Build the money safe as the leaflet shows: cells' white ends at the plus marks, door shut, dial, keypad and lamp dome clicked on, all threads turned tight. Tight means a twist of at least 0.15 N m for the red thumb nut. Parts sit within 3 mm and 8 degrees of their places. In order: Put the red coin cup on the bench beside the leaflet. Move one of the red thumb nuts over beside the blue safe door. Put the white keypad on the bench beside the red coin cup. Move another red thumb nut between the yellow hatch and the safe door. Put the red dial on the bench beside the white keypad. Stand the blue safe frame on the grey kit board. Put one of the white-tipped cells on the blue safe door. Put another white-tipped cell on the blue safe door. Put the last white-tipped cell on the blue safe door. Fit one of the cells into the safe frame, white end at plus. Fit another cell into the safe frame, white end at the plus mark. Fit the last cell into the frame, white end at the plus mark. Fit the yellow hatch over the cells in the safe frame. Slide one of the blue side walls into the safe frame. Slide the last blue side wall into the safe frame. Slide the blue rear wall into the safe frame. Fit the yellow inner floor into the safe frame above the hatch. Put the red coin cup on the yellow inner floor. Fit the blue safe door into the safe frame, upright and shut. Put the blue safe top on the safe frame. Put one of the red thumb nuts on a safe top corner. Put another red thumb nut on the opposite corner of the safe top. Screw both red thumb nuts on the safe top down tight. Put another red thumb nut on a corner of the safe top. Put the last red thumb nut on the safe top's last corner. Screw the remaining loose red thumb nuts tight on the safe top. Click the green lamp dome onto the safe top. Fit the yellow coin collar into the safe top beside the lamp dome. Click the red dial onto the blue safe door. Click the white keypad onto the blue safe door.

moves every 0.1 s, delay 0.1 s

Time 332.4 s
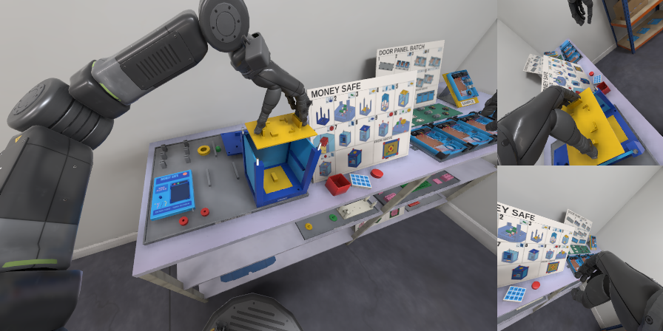C546 R608543317514597522551474582020t515529624i521564625m504564625r487565621l472567609e632535228 L518556336503600499404503472096t514512623i521398626m505401625r488401622l473403606e422536314 E512538

L500512499499500505500
L500515499499500506500
L499513500499500505500
L499508499
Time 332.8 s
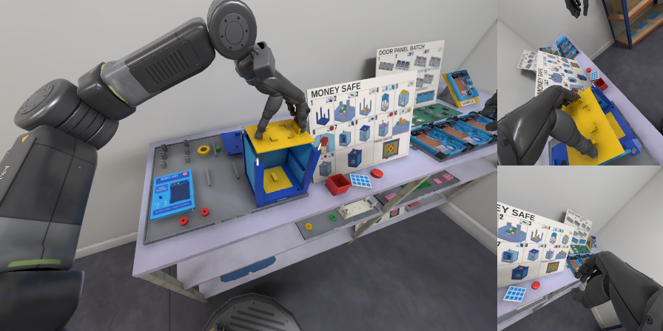C546 R608543317514597522551474582020t515529624i521564625m504564625r487565621l472567609e632535228 L518560336497600498404497472096t514512623i521398626m505401625r487401621l473403606e424536315 E512538

L499504499
L499500499500500500500
hold
hold
hold
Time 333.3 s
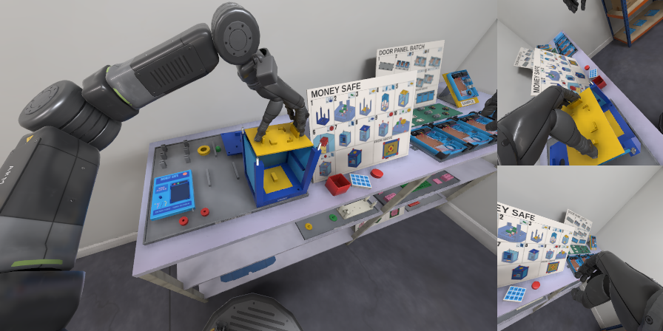C546 R608543317514597522551474582020t515529624i521564625m504564625r487565621l472567609e632535228 L518562336495600498404495472096t514512623i521398626m505401625r487401621l473403606e425537315 E512538

Lt501484504r500504501
hold
hold
hold
L499500499
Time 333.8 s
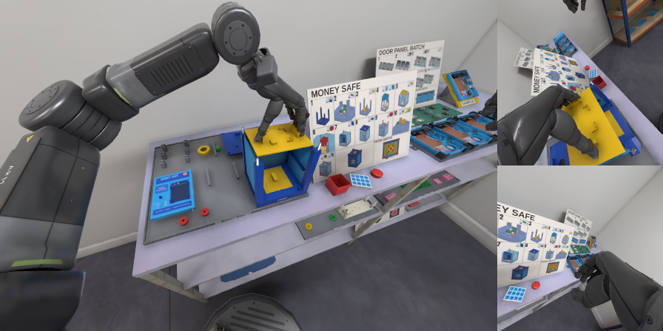C546 R608543317514597522551474582020t515529624i521564625m504564625r487565621l472567609e632535228 L518562336495600498404495472096t516513623i521399626m505401625r487402622l473403606e425537315 E512538

L499501499499500500500
L499502499
L499502499
L499502500
